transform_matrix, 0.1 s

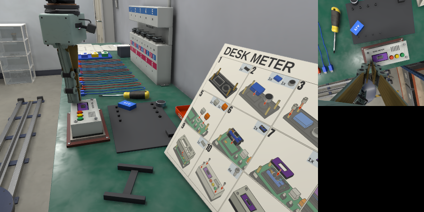R 626 277 79, 0 0 -100, 48 -88 0, 8. Base. Camera 1214 -178 346, -48 79 -40, 85 52 1
matrix: 0.875 0.484 0.000 0.626 0.484 -0.875 0.000 0.277 0.000 0.000 -1.000 0.079; gripper: 0.008
base: 0.000 0.000 0.000

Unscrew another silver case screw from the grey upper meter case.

matrix: 0.658 0.753 0.000 0.626 0.753 -0.658 0.000 0.277 0.000 0.000 -1.000 0.079
